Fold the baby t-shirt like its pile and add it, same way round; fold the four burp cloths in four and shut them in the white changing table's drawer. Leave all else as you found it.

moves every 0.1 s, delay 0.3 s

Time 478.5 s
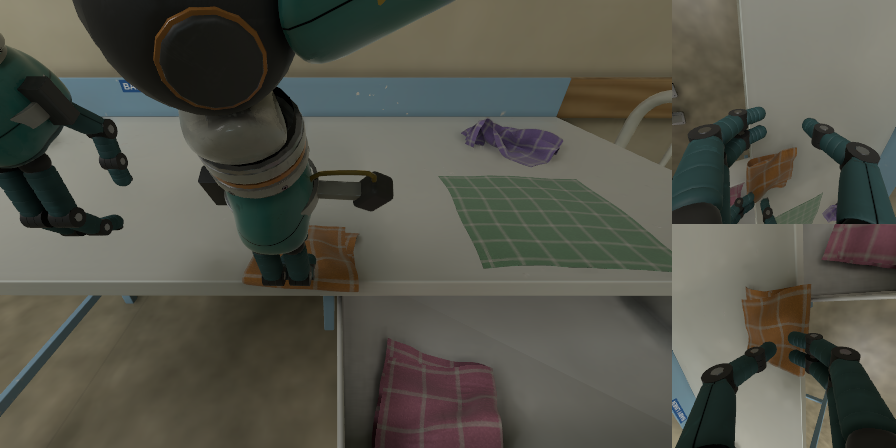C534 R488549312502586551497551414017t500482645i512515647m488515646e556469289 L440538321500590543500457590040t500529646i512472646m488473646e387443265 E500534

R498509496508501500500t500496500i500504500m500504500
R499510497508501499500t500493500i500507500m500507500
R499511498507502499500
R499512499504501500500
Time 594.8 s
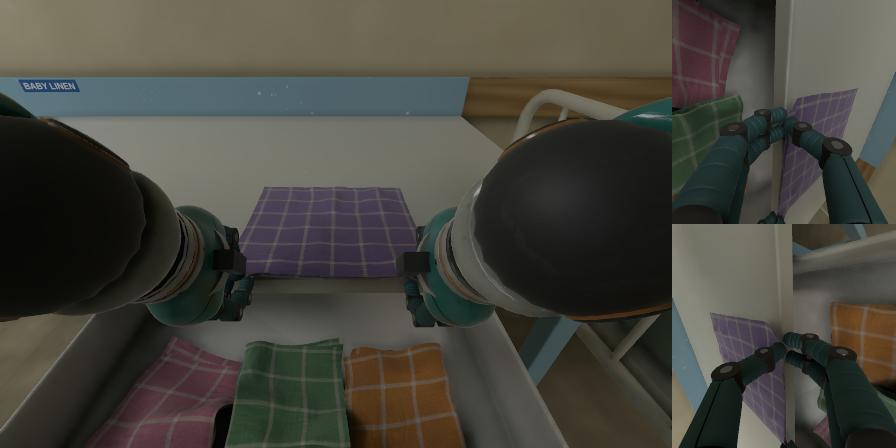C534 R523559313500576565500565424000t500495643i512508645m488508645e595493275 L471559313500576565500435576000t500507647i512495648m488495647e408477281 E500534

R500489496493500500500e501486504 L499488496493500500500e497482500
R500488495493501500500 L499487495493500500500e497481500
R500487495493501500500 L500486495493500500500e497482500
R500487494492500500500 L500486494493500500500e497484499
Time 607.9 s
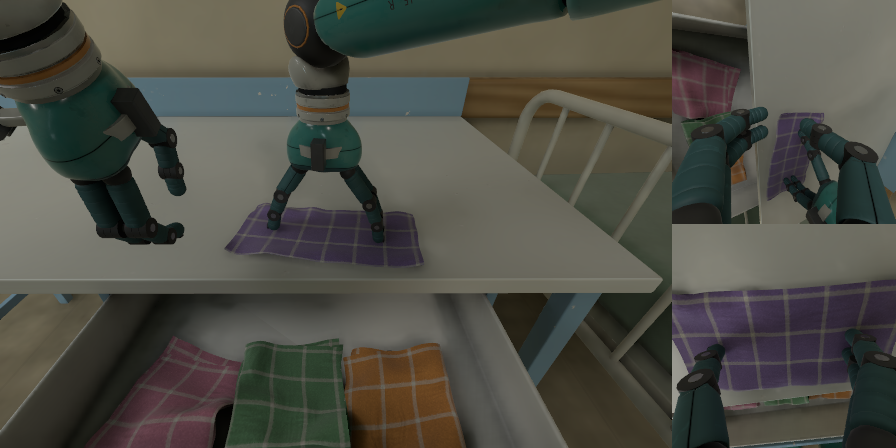C534 R495559339498600500599502487126t500424645i512574646m488574646e545484285 L456539319500590544500456590035t500526645i512474647m488475646e393453273 E500534

R502502501500517500500t500502501
R502502501500517500500t500503501i500500501
R502502501500517500500m500498501
R502502501500517500500i500499501
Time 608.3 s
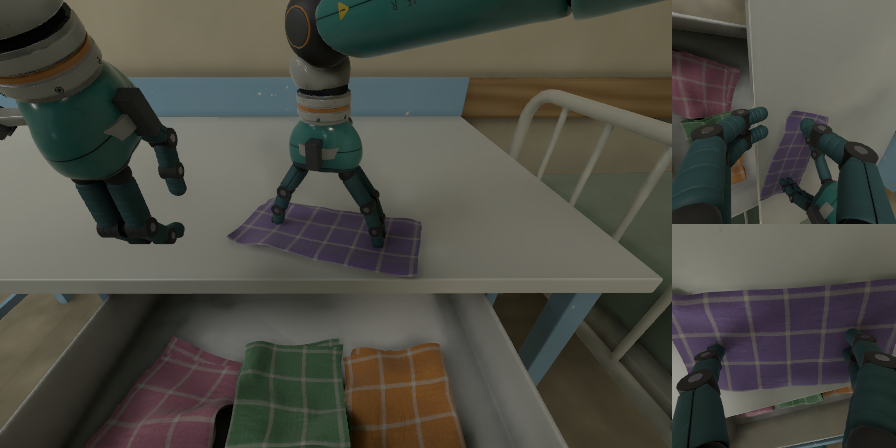C534 R496559339499600501595502468126t500424645i512574646m488575646e546484285 L456539319500590544500456590035t500526645i512474647m488475646e393453273 E500534

R503502501500517499500t500502501i500498501
R502502501500517499500
R502502501500517500500m500498501
R502502501500517500500i500498500m500498501
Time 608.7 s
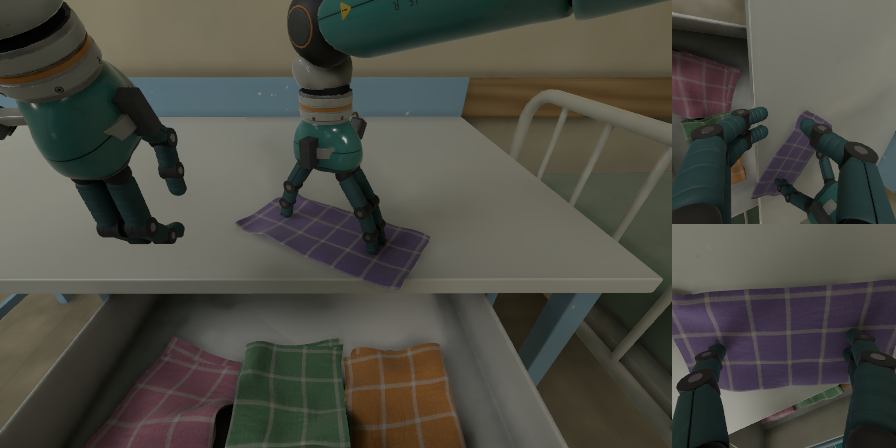C534 R496559340498600501584502446126t500425645i512575647m488575646e546484285 L456539319500590544500456590035t500526645i512474647m488475646e393453273 E500534

R502502501500516500500
R502502501500516500500
R502502501500517500500
R502502501500517500500m500497501
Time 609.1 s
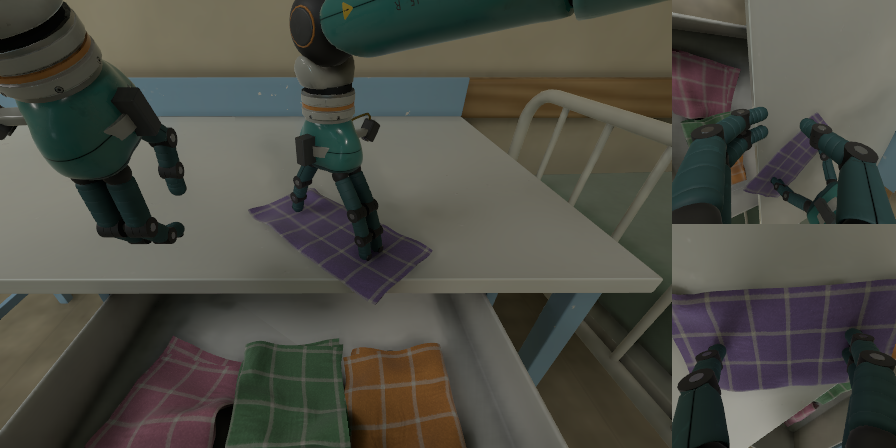C534 R497559340499600501568502427126t500425646i512574647m488575647e546484285 L456539319500590544500456590035t500526645i512474647m488475646e393453273 E500534

R502502501500517500500
R501502501500517500500
R501502500501517500500
R501502500501517500500
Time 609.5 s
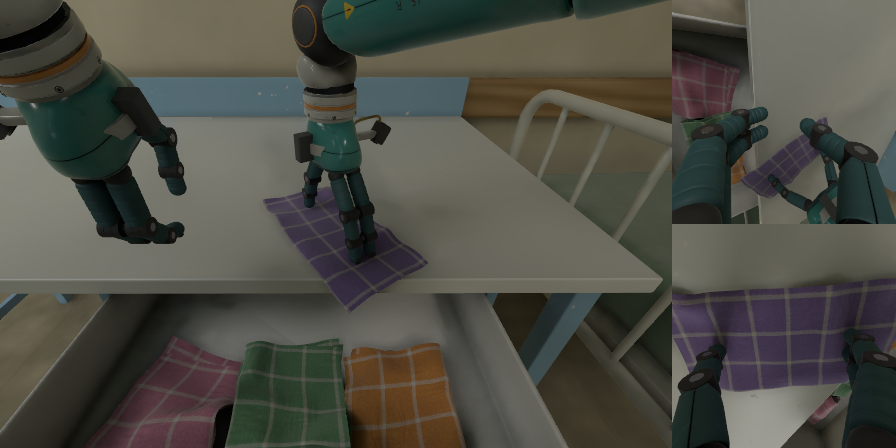C534 R498559341499600501549501413126t500425646i512573647m488574647e546484285 L456539319500590544500456590035t500526645i512474647m488475646e393453273 E500534

R502502501500517500500
R501502501500517500500i500501500
R501502501501516500500t500500499
R501502501501515500500t500499500
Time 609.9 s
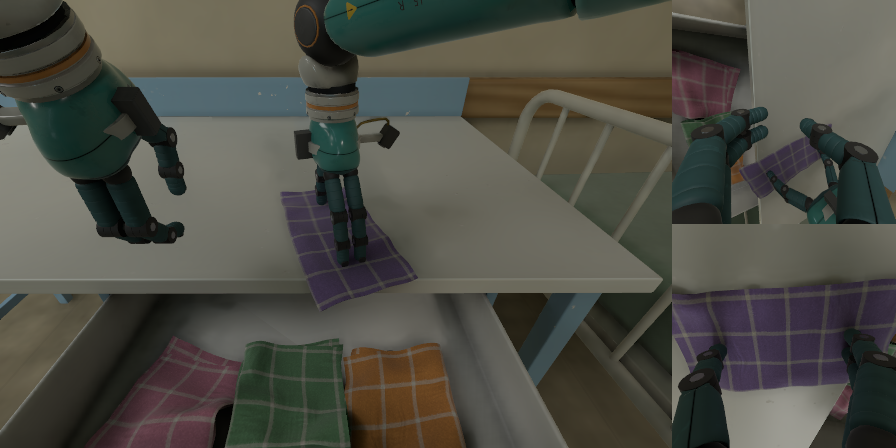C534 R498559341500600501526501404126t500426646i512573647m488574647e547484285 L456539319500590544500456590035t500526645i512474647m488475646e393453273 E500534

R501502501501510500500t500499500
Ri500499500m500497501
hold
hold
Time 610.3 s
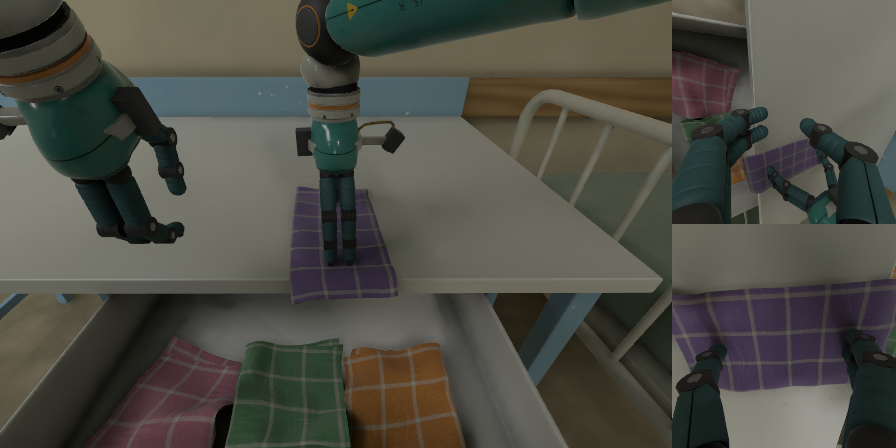C534 R499559342500600501504501400126t500426646i512575647m488574646e547484285 L456539319500590544500456590035t500526645i512474647m488475646e393453273 E500534

R500495501t500505500i500494500m500494500
R500487501
R500482501
R500484499t500503501i500498501m500498501
R502490496502501501500t500502500i500498500m500498500
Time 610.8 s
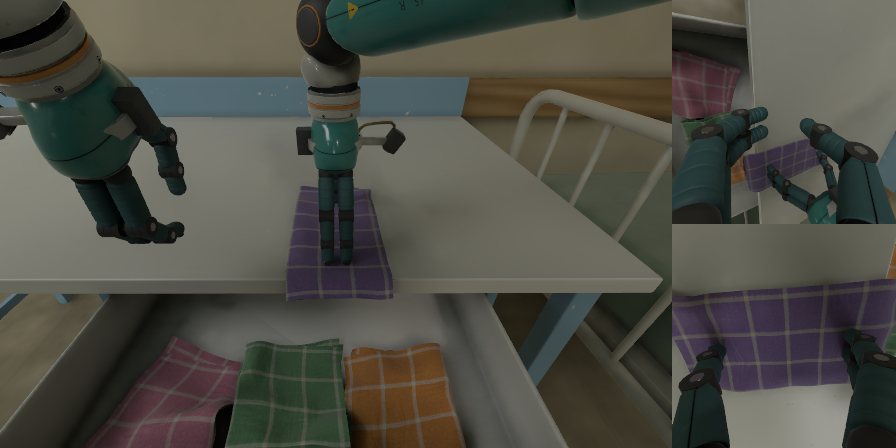C534 R499559341500600501501501400126t500426646i512572647m488572647e547484286 L456539319500590544500456590035t500526645i512474647m488475646e393453273 E500534

R505494494503501501500t500501500
R508496493504500501500t500504501i500495501m500495501
R508496492505500502500t500503500i500496500m500496500
R508495491504500502500t500503499i500496500m500496500
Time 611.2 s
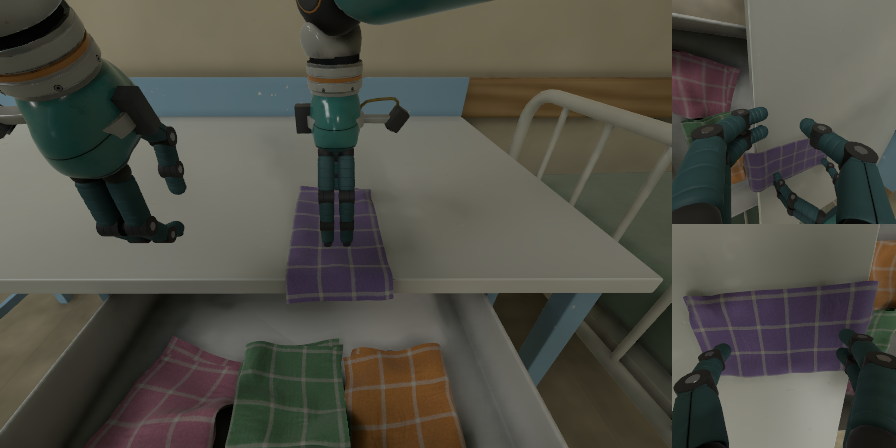C534 R499552341499600503500503400119t500431646i512567647m488567647e552481287 L456539319500590544500456590035t500526645i512474647m488475646e393453272 E500534

R508495491504500502500t500506499i500497499m500497499
R507495491504500502500t500502499i500497499m500497499
R508495491504500501500t500503500i500496500m500496500 L501501499
R508495491504500501500t500502500i500495500m500495500 L506502497501500499500
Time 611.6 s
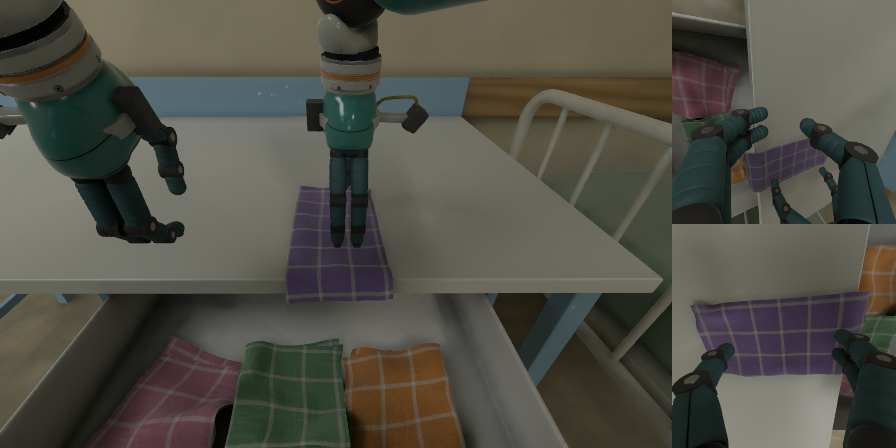C534 R503550338497599510499510401110t500435646i512562647m488562647e563479287 L456539319500590544500456590035t500526645i512474647m488475646e393453272 E500534

R508496490505500502500t500507500i500495500m500495500 L511504495503500498500
R508496490505501502500t500503500i500495500m500495500 L514505494504500498500
R507496490504501501500t500506500i500495500m500495500 L515505494504500499500
R506496490504500501500t500502500i500495500m500495500 L516505493503499499500
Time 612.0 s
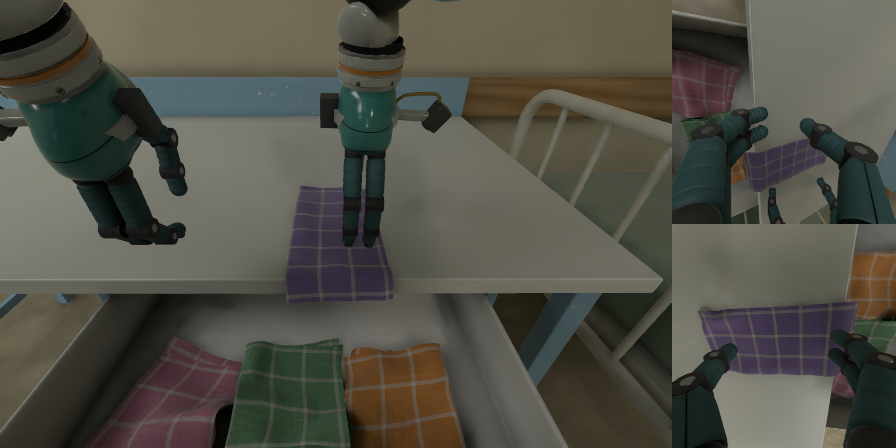C534 R506547334495598517499517401102t500439646i512558647m488558647e573478287 L457539318500590544500456590035t500526645i512474647m488475646e393454273 E500534

R505497490504500502500t500506500i500495500m500495500 L517506492503499498500t500501500m500499500e512508509
R504499489504500502500t500499500i500499500m500499500 L517506492504500498500e512508508
R503500488505500501500t500503500i500496500m500496500 L517505492504500499500
R502500487507500501500t500501500 L517505492504500499500
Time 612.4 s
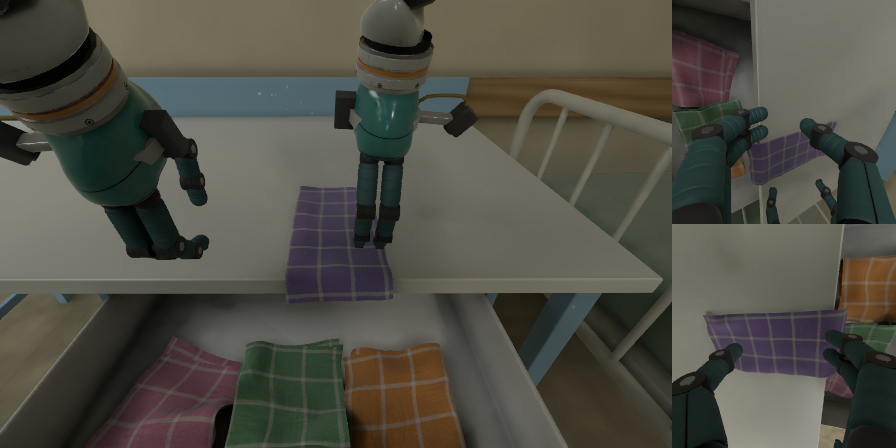C534 R509545330493597524498524403090t500445646i512552647m488552647e581477285 L464542316502587549499451587035t500526645i512474647m488475646e397458276 E500534

R501503484509501500500t500509500i500495500m500495500 L517507492503500498500i500499500
R501504481510501500500t500510500i500495500m500495500 L517506493503500498500
R501505480510501500500t500508500i500495500m500495500 L516506493504500499500
R500507479510501500500t500507500i500495500m500495500 L516507493504500499500
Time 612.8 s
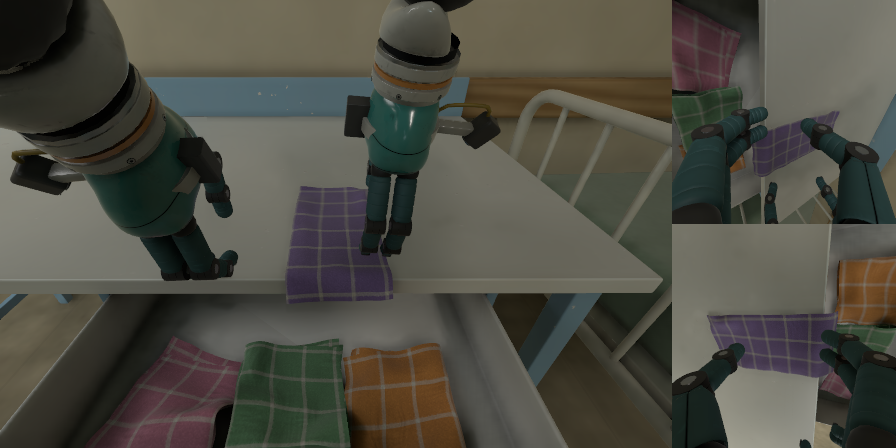C534 R510544325490594532497532405083t500447646i512548646m488548646e586477283 L471544312504584554497446584036t500527645i512474647m488474646e402462279 E500534

R499508479511501500500t500507500i500495500m500495500 L515508494504500498500e515512506
R499509480511501500500t500504500i500495500m500495500 L513507496504500498500
R500509482510501500500t500505500i500495500m500495500 L512507496503500499500t500501500m500499500
R500510486510501500500t500504500i500495500m500495500 L511508497503499499500
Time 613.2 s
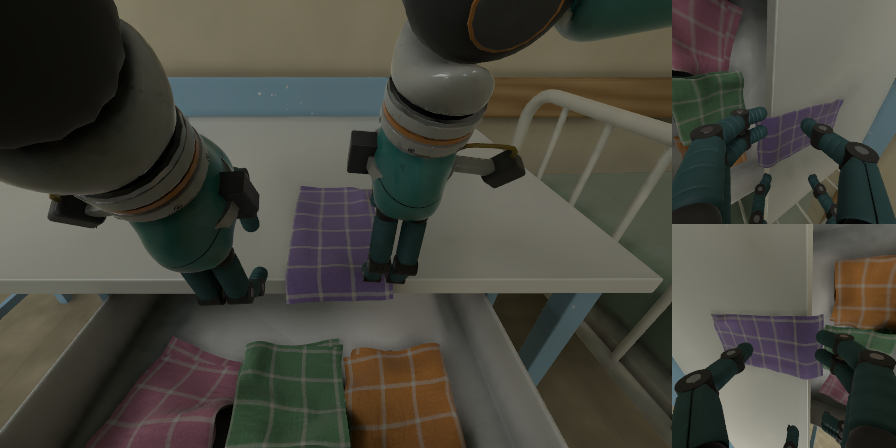C534 R510546317491588547495546412068t500457646i512542646m488542646e589481282 L479547310506581559496442581037t500527645i512474647m488474646e408468282 E500534

R500510491510501500500t500505500i500495500m500495500 L510509498503499498500
R499511494506500500500t500504500i500495500m500495500 L509511498502500499500
R498512497t500503499i500498500m500498500 L508512499
R498514499t500507498i500495499m500495499 L507514500
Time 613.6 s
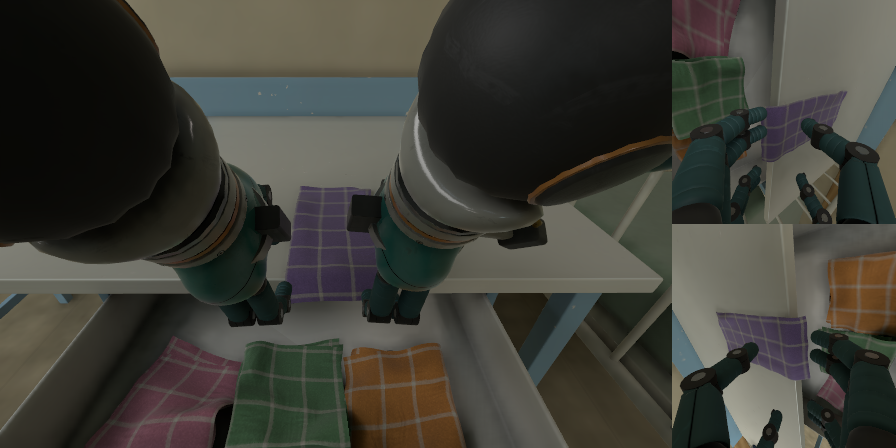C534 R510550309492579560493560420056t500463646i512537647m488536647e588488280 L484550308507577563494437578038t500528645i512474647m488473646e414473284 E500534

R498514500t500505500i500495500m500495500 L506516500
R498513499 L505515499e508509501
R499512500i500499500m500499500 L503512500
R499510501t500505499i500496499m500496499 L502509502
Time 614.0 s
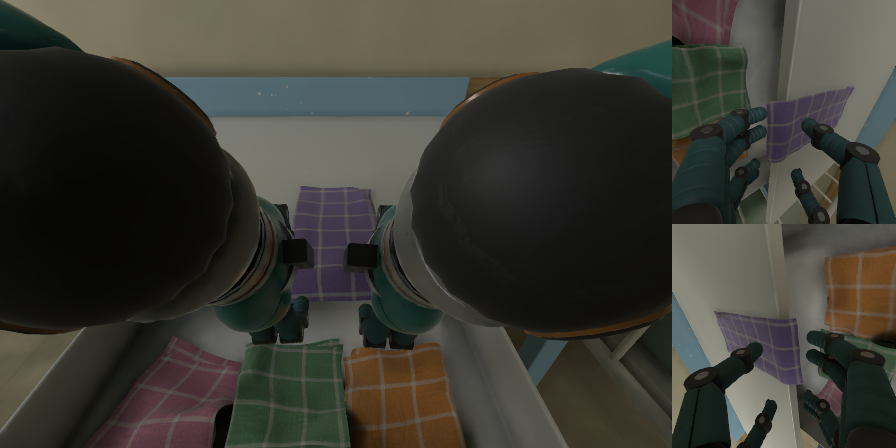C534 R510555308492576564493564424046t500469645i512532646m488532646e587493279 L488555308507576564494436577038t500528645i512474647m488473646e417479284 E500534

R499508503t500502500i500499500m500499500 L501508504
R499506505t500499500 L501507505
R500506506i500500501m500500501 L500507506
R500505506 L500506506
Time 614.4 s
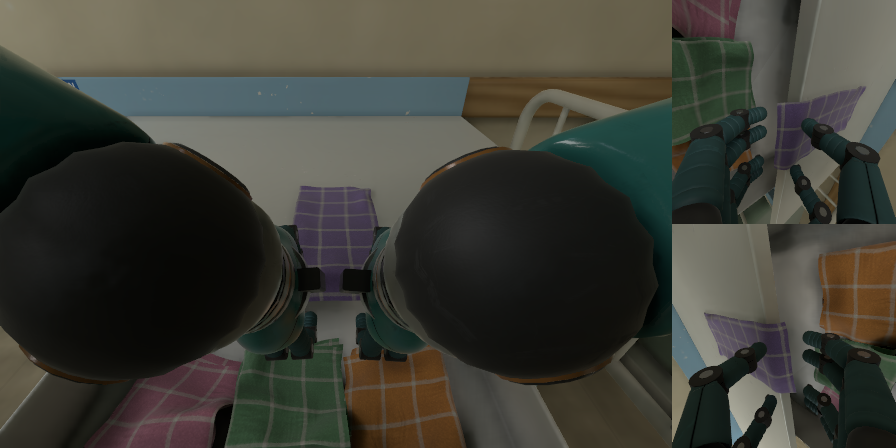C534 R509560308492576564493564423038t500473645i512528646m488528646e586496278 L489560308507576564494436577038t500528645i512474647m488473646e420483284 E500534

R500504506 L500504505
L501502503
R500501501
L500500500
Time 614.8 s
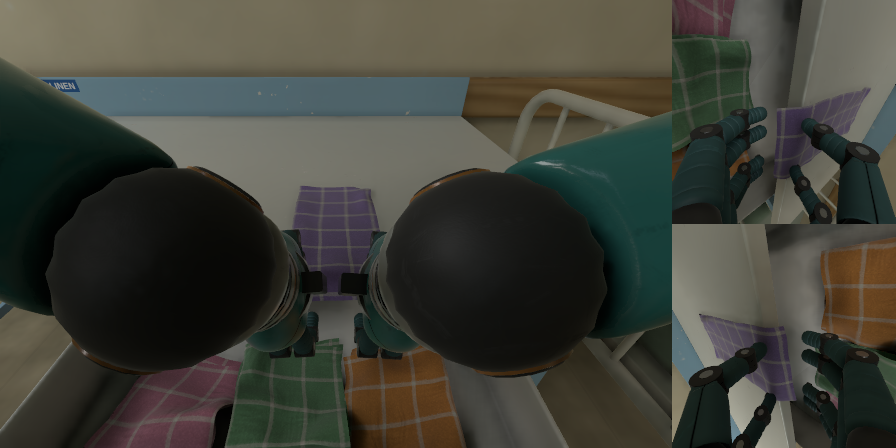C534 R509563310492576564493564423038t500472645i512527647m488527647e585497278 L489563310507576564494436577038t500528645i512474647m488473646e420484284 E500534

hold
Rt500503500i500498500m500498500 Lt500498500i500502500m500502500
R500499503i500497499m500497499 L500499501t500497500
R500498506i500496500m500496500 L500498502i500503500m500503500
R501497508i500498500m500498500 L500497503
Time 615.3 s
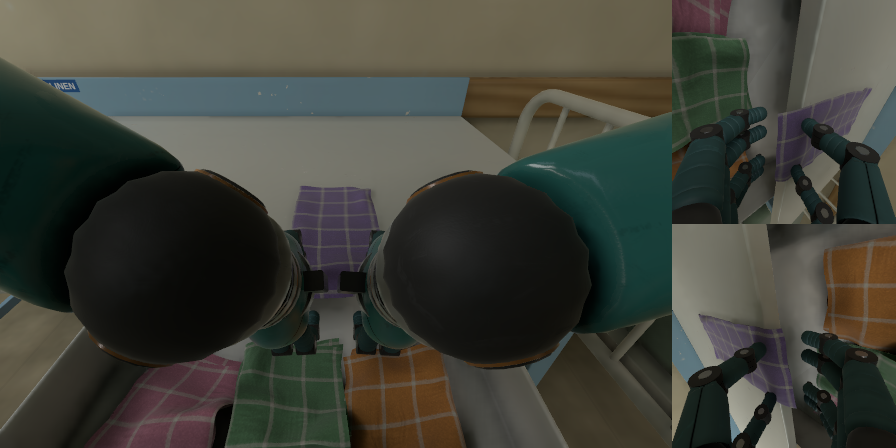C534 R509563311492576564493564423038t500472645i512527647m488527647e585497278 L490564311508576564494436577038t500528645i512474647m488473646e420484284 E500534

R501497507t500505499i500496499m500496499e499493503 L500496503t500495499i500505499m500504499
R500497504t500505500i500496500m500496500 L500497503t500498500i500501500m500501500
R500498502t500503500i500498500m500498500 L499498502t500497500i500502500m500502500
R500498502i500498501m500498501 L499498502t500494499i500505499m500505499
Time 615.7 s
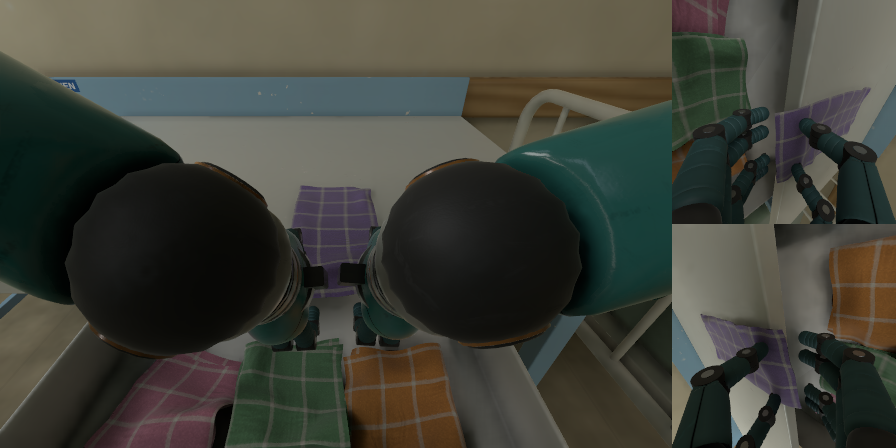C534 R509563313492576564493564423032t500474645i512524647m488524647e585496278 L490563312508576564494436577033t500525645i512476647m488476646e420484284 E500534

R500498502t500501500i500499500m500499500 Lt500490497i500508498m500508498
R500498500t500506499i500495499m500495499 L500498501t500491497i500508498m500508498
R500498499t500510497i500492498m500492498 Lt500493498i500507499m500506499
R500498498t500510497i500492498m500492498 L500498500i500505499m500505499
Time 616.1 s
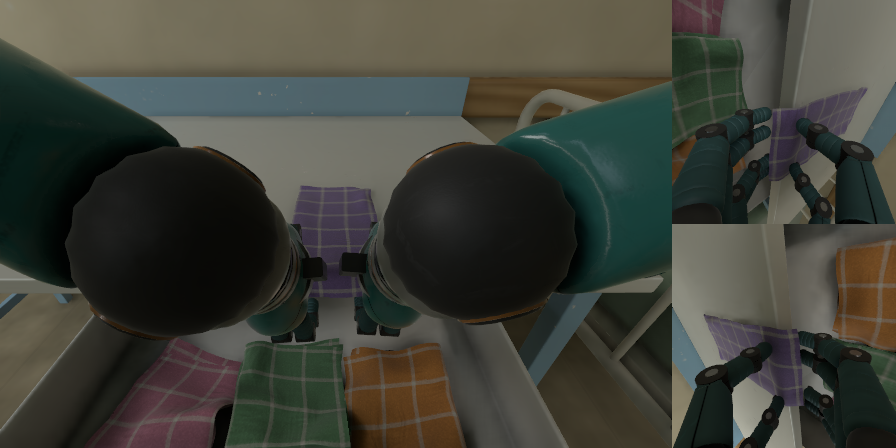C534 R509562315492576564493564423025t500478645i512521647m488521647e585494279 L489562313508576564494436577025t500521645i512479646m488478646e420483284 E500534

R500498498t500508497i500493498m500493498 L500497500t500496500m500504500
R500496497t500505499i500495499m500495499 L500496500i500504500m500504500
R500495497t500504499i500496499m500496499 L500495500t500497500i500504500
R500497497t500503500 L500496500t500497499i500504499m500503499
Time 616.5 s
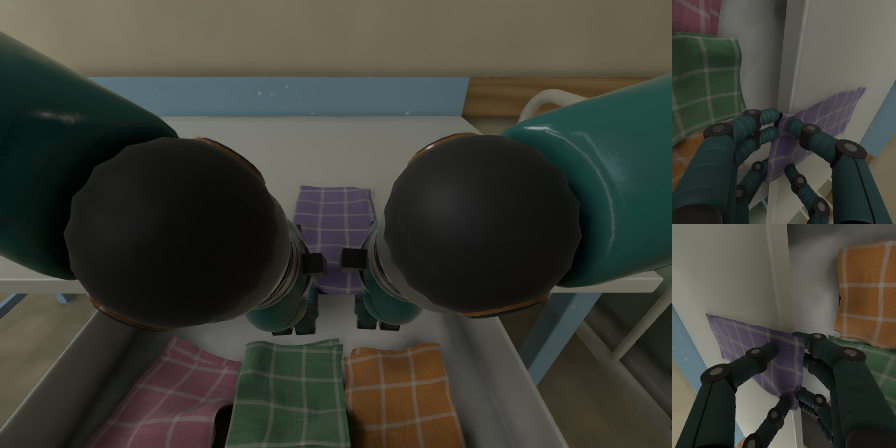C534 R509561314492576564493564423010t500487643i512514645m488514645e585494279 L489561313508576564494436577008t500512642i512487645m488487644e420482284 E500534

R500499498t500503500i500497500m500497500 L500498499t500496499i500504499m500503499
R500500498 Lm500503500
Rt500503500i500497500m500497500 L500500499m500503500
Ri500497499m500496499 Lt500497499i500504499
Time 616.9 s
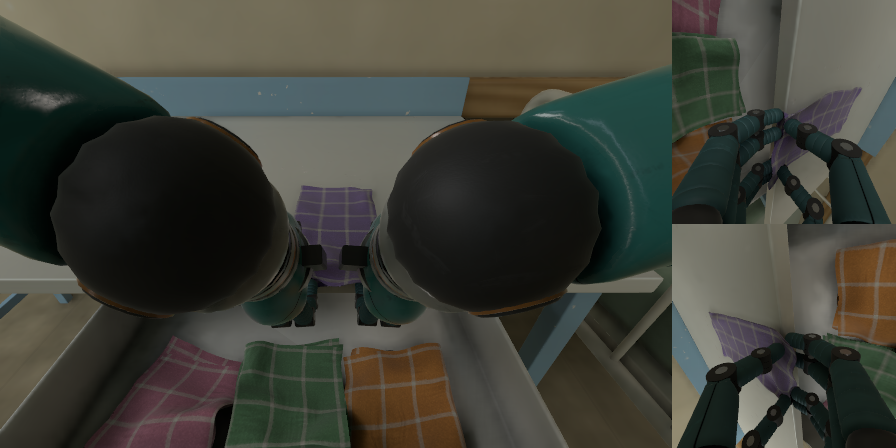C534 R509559313492576564493564423000t500492641i512509644m488509644e586493279 L489559313508576564494436577001t500509642i512491644m488490644e419481284 E500534

Rt500504499i500496499 Lt500496499m500503499
Rm500495499 Li500504499
Lm500503499
Rt500505498i500496499 Li500505498m500504499
Rm500495498 Lt500496498
R501497499499500500500 L500497499499500500500e500493501
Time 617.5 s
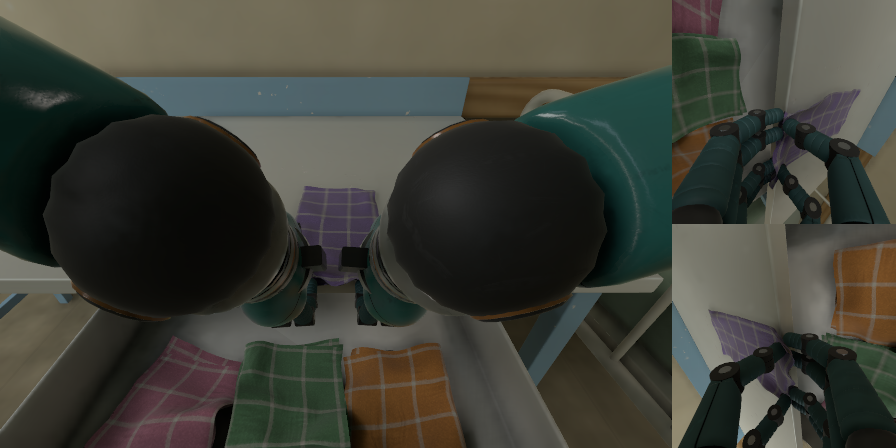C534 R509559313492576564493564423000t500493643i512507645m488507645e586494279 L489559313508576564494436577000t500507643i512492645m488492644e419481284 E500534

R501492498496500500500i500495498 L499492498496500500500
R500489497494500500500 L499489497494501500500
R500489496493499499500 L499489496493501500500
R500488496493499499500 L499487496493501500500
R500487496493500500500 L500486496493501500500
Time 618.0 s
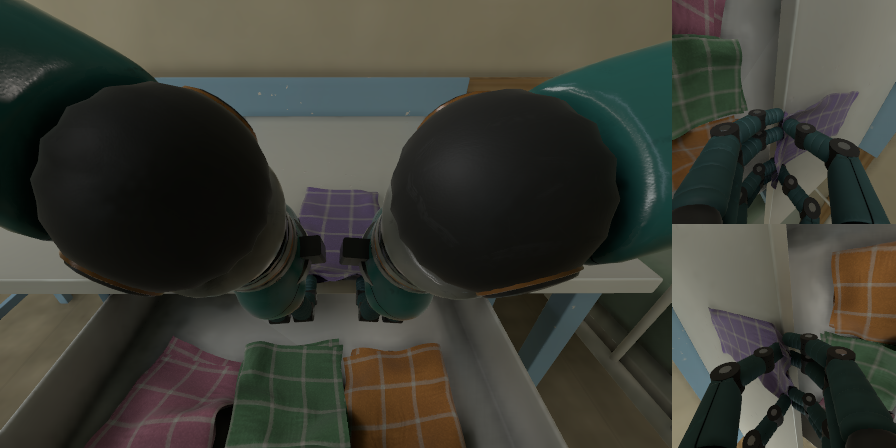C534 R509557312492579561493561421000t500494643i512506645m488507645e586492279 L489557312508579561494439579000t500507643i512492645m488492645e419479285 E500534

R501486494493500500500 L500486494493500500500
R501485493492499500500 L500485492492500500500
R500484491491499500500 L499484491491501500500e497481500
R500483490491499500500e502484503 L499484491491501501500
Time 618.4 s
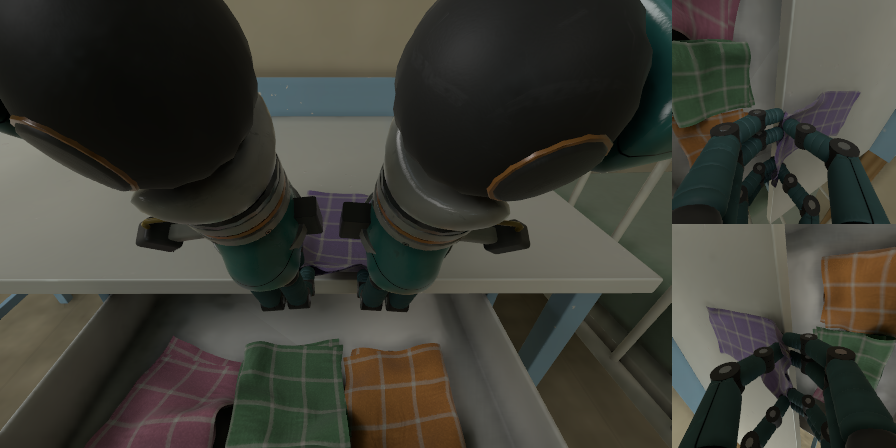C534 R509552310492585553494552415000t500494643i512506645m488507645e587488281 L489552310509585553495448585000t500507643i512492645m488492645e416473285 E500534

R500484491491500500500e503484503 L500484491491501501500
R500485493491500500500t500505498 L500485493491501500500
R500487495492499500500 L499488495492501500500
R500489499493499500500 L499489498493501500500
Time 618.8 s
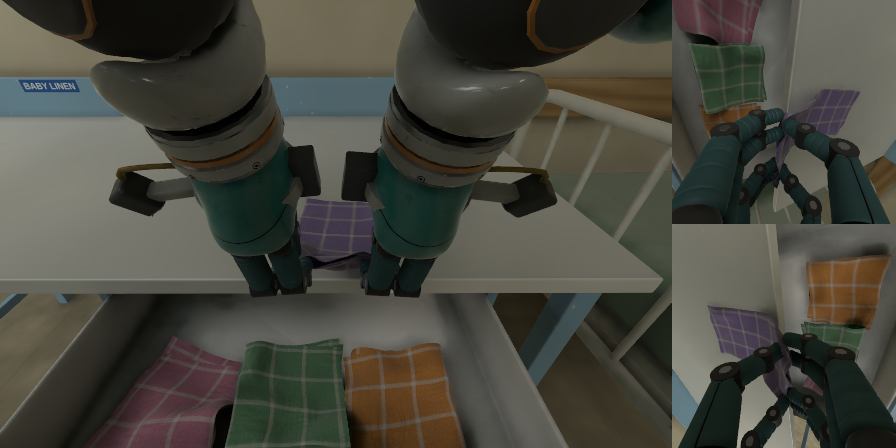C534 R509545305491591541496541409000t500494643i512506645m488507645e589482282 L489545305509591541496459591000t500507643i512492645m488492645e415465285 E500534

R501490500493500500500 L500490500493500500500
R501491500493500500500 L500491500493500500500
R500492502493499500500 L500492502494501501500
R500492506493499500500 L500492506494501500500
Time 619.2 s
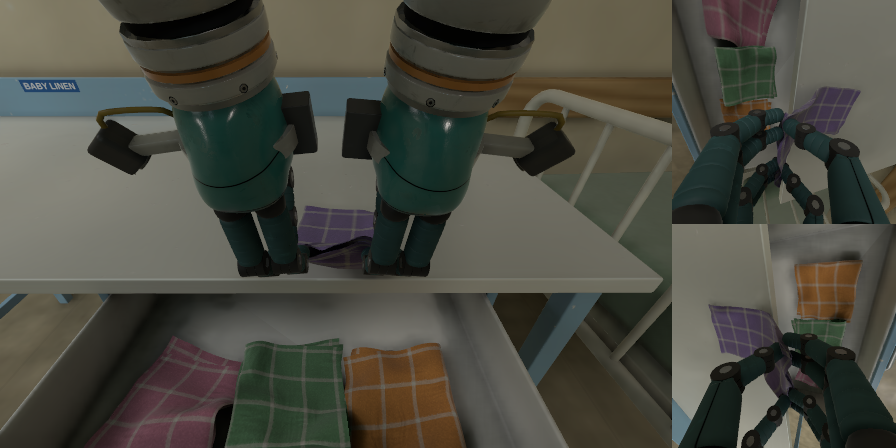C534 R509539304491595530497530405000t500494643i512506645m488507645e589477282 L489539303510595530497470595000t500507643i512492645m488492645e413460284 E500534

R500491511494499500500 L500492511493501500500
R499491516494500500500 L500492516493501500500
R499492519493500500500 L500492520493500500500
R500492521493499501500 L500492521494500500500
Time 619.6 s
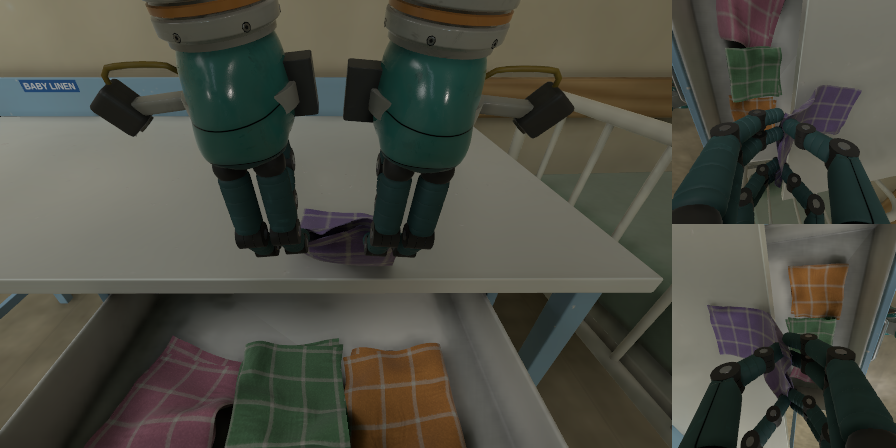C534 R509536305491597520498520402000t500494643i512506645m488507645e589474283 L489536305510597521498479598000t500507643i512492645m488492645e413457284 E500534

R500493521494499501500 L500493520494501500500
R500494518494500500500 L500493518494501500500
R500495512495500500500 L500496513495501500500
Rm500495498
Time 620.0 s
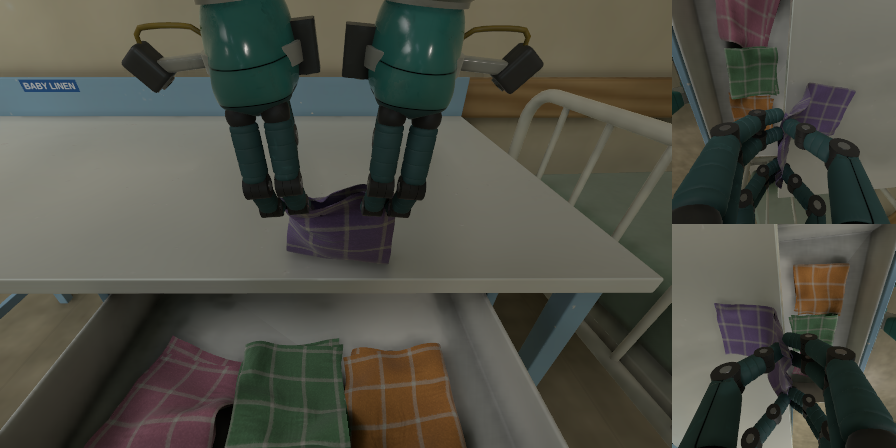C534 R509532313490599510499510401000t500494643i512506645m488507645e587472284 L489532313510599511499490599000t500507643i512492645m488493645e414457284 E500534

L500500501
hold
hold
hold
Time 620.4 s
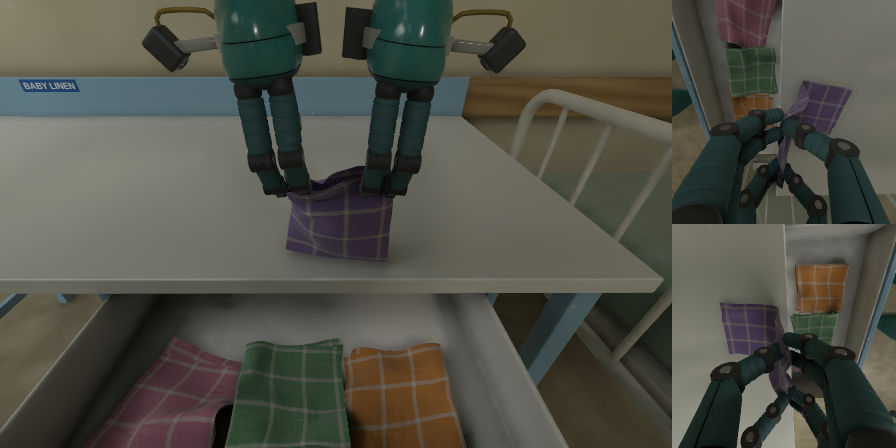C534 R509531317490599505499505400000t500494643i512506645m488507645e584471285 L489531317510599504500496600000t500507643i512492645m488492645e417457285 E500534

R501502505499500500500 L501502507499500500500
R502504509 L502504514498500500500
R503505511498499500500 L503505518
R502505512498499500500 L503505519498500500500
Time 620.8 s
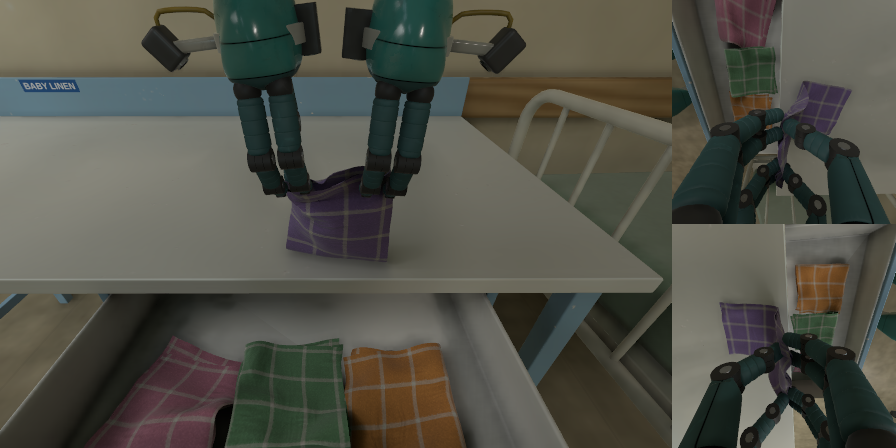C534 R509531317490599505499505400000t500494643i512506645m488507645e584471285 L489531318510599505500495600000t500507643i512492645m488492645e417457285 E500534

R502506513498500500500 L502506519498500500500
R502507514498500500500 L503507519498500500500
R502509515 L503509519
R503511516 L503511519
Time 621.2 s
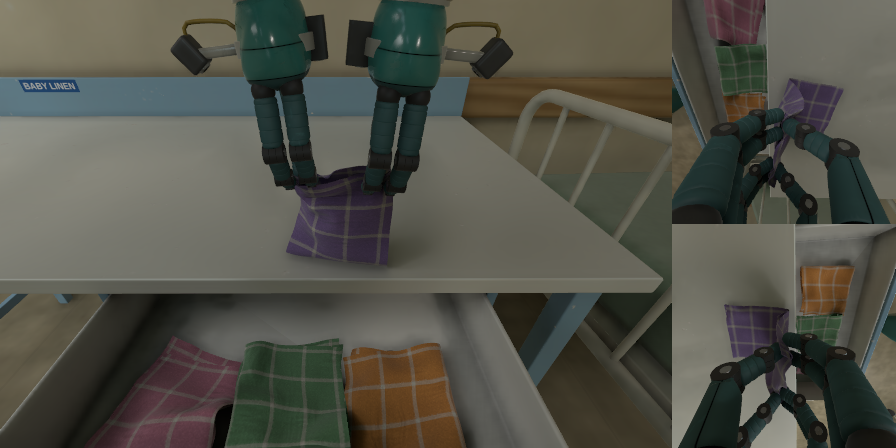C534 R510533322490599502500502400000t500494643i512506645m488507645e582472285 L490533325510599501500499600000t500507643i512492645m488492645e421460287 E500534

R503513517 L503514518
R502515518 L503516518
R502517518 L502517517
R502517517 L502517517
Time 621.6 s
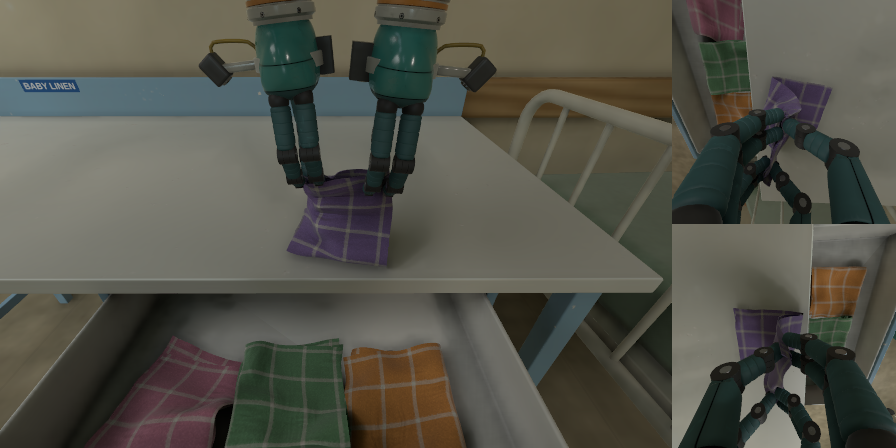C534 R511537329490599500500500400000t500494643i512506645m488507645e579474286 L492537334510599499500501600000t500507643i512492645m488492645e428464288 E500534

R501518517m500495498 L501518517
R501518516 L501519516
R500518515 L501518515
R500516513 L500517512
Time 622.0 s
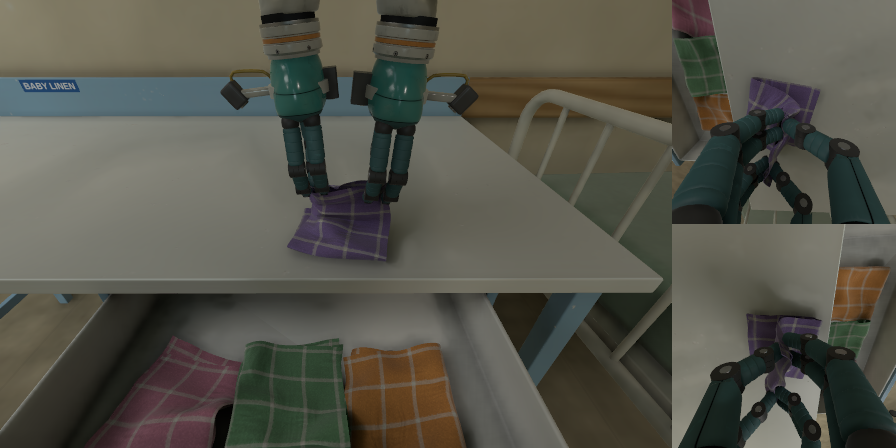C534 R512545337490599500500500400000t500494643i512506645m488507645e574478287 L493545341510599499500501600000t500507643i512492645m488492645e435470289 E500534

R500514509 L500515509
R500512505 L500511506
R500509504 L500509504
R500507503 L500508503
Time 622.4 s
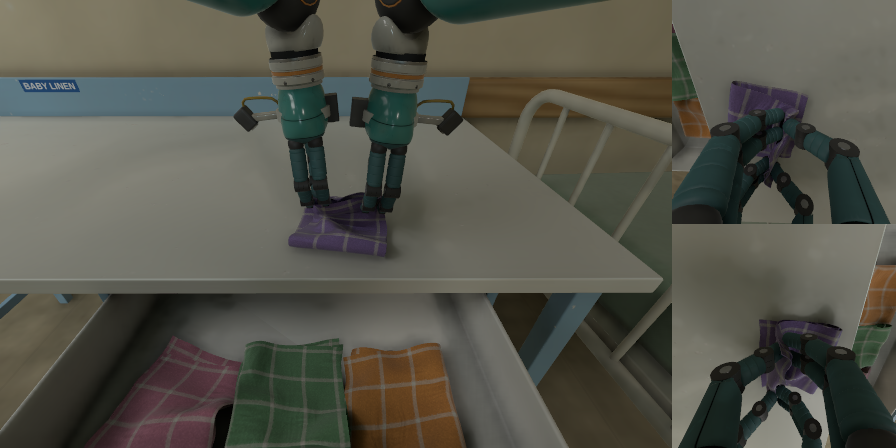C534 R512552343490599500500500400000t500494643i512506645m488507645e567482287 L493553347510599499500501600000t500507643i512492645m488492645e444476288 E500534

R500504502 L500505502
R500502501
hold
hold
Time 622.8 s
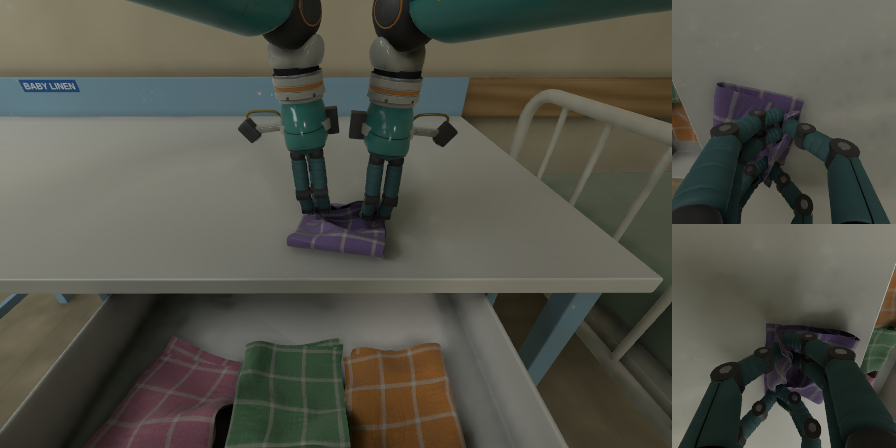C534 R512556344490599500500500400000t500494643i512506645m488507645e564484287 L493556349510599500500500600000t500508643i512492645m488493645e448479287 E500534

hold
R500493498 L500494498
R500487496 L500487496
R500483495 L500482495
R500483492 L500482492
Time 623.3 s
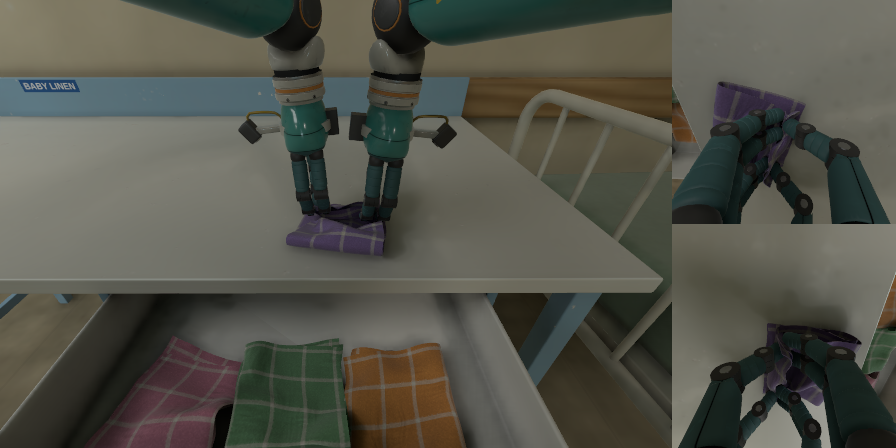C534 R512556344490599500500500400000t500494643i512506645m488507645e563484286 L493556349510599500500500600000t500508643i512492645m488493645e449480287 E500534

R500480488 L500480489
R500478485 L499479485
R500479481499500500500 L499479481
R500481478 L499480478
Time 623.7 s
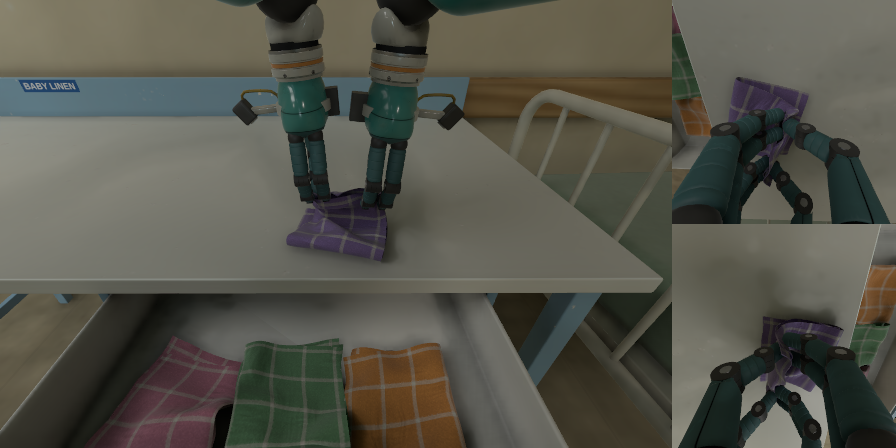C534 R512549342490599501500501400000t500494643i512506645m488507645e568481287 L493549346510599500500500600000t500507643i512492645m488492645e443475288 E500534

R500485478500500500500 L499484478500500500500
R499488480501500500500 L498488480501500500500e483484498
R498491480502500500500 L498490480502500500500e484485498
R498492480502500500500 L497491481502500500500
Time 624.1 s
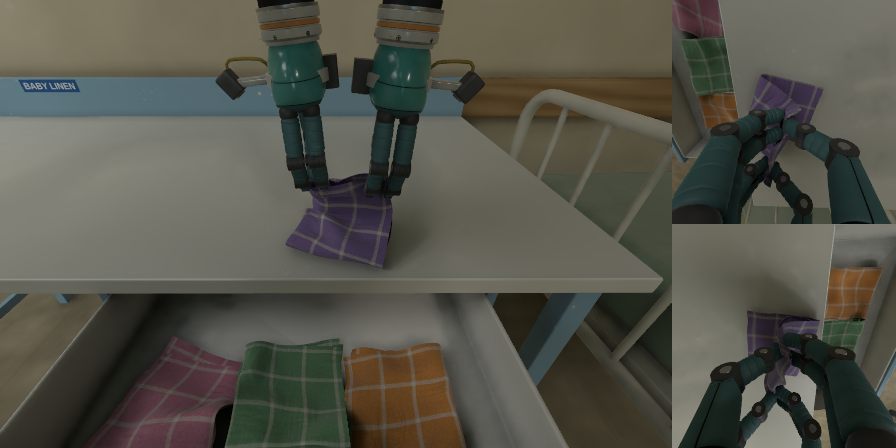C534 R512540333490599500500500400000t500494643i512506645m488507645e576476286 L492540337510599501500499600000t500507643i512492645m488492645e433468289 E500534

R498494481502501500500 L497494481502500500500
R498496483502501500500 L497496482502499500500
R499499483503500500500 L497500482503499500500
R499502483505500500500 L497502482505500500500
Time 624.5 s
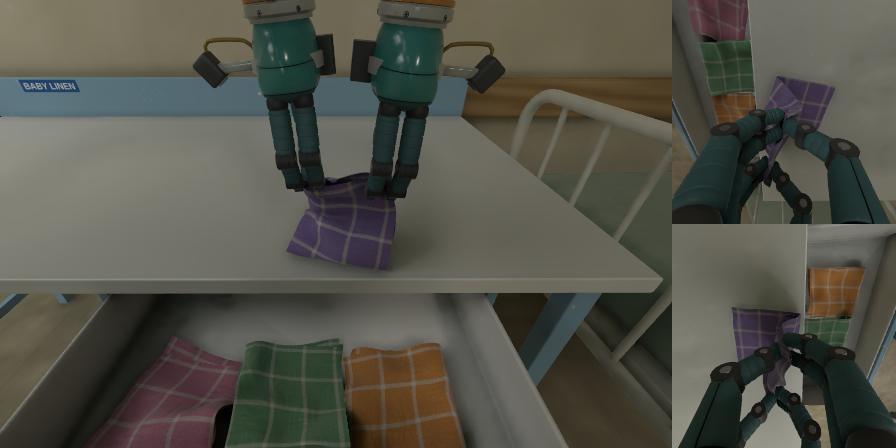C534 R511536324490599504500504400000t500494643i512506645m488507645e582474285 L492536329510599504500496600000t500507643i512492645m488492645e425462288 E500534

R498504484506500500500 L497504483506500500500
R498504486507501500500 L496505483506499500500
R499504487507501499500 L497506485506499500500
R499504488506501500500 L497505487506499500500
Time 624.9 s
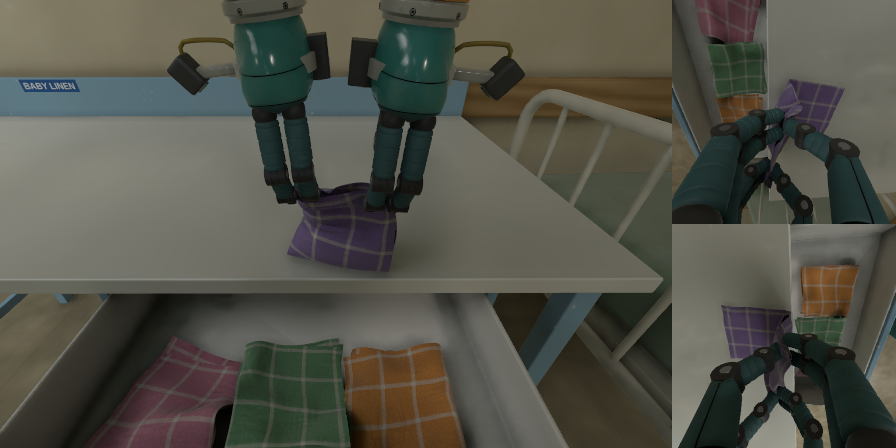C534 R510535317490599510499510401000t500494643i512506645m488507645e586473284 L490535321510599510499490599000t500508643i512492645m488492645e419459286 E500534

R500503493503500500500 L498504492504500500500
R500501498
hold
hold
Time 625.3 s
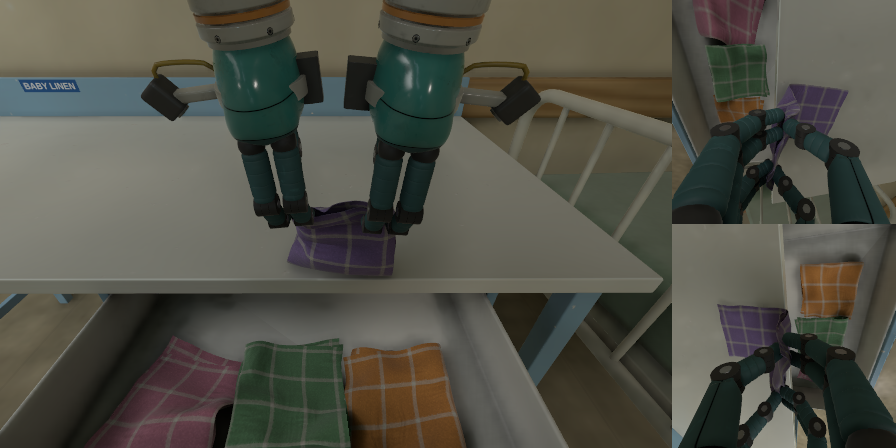C534 R509537312490598520498520402000t500494643i512506645m488507645e588474283 L489538315510598519498481598000t500508643i512492645m488492645e415458285 E500534

hold
Lt500496499i500504499m500503499
L500501501t500501500i500499500m500499500
L500502501t500507502i500494501m500494501
L500502501t500509503i500493502m500492502
L500501501t500510502i500492501m500491501
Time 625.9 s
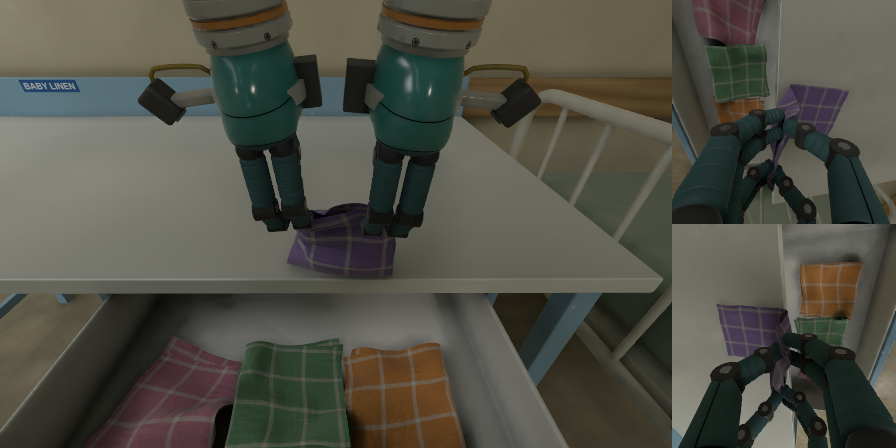C534 R509537312490598520498520402000t500494643i512506645m488507645e588474283 L489538315510597520498480598000t500508643i512492645m488492645e415458285 E500534

L501501501m500494501
L501501501t500505500i500495500m500495500
L500501501t500504500i500496500m500496500
L500502501t500504500i500496500m500496500
